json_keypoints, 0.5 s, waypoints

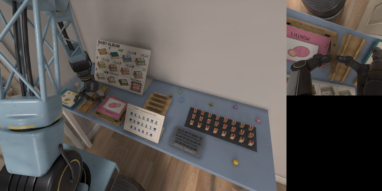R 508 237 865, -1 0 -100, -15 99 1, 12, tips 0 -20 158, 30 116 164, 0 15 161, -30 114 166. Base. Camera 51 -281 1540, 63 26 -73, 34 -94 -4
{"arm": {"points": [509.6, 236.5, 984.5, 510.5, 220.9, 864.5, 505.7, 252.8, 864.6], "thumb": [0.0, -20.4, 158.2], "index": [30.3, 116.1, 163.8], "middle": [0.0, 15.2, 160.8], "ring": [-30.3, 114.5, 165.6]}, "base": [0.0, 0.0, 0.000]}

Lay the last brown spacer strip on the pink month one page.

{"arm": {"points": [520.9, 218.2, 982.4, 519.3, 207.3, 862.5, 521.2, 227.2, 862.3], "thumb": [0.0, -18.4, 157.3], "index": [30.3, 115.8, 164.1], "middle": [0.0, 12.3, 159.6], "ring": [-30.3, 120.5, 159.9]}, "base": [-0.2, 0.0, 0.000]}
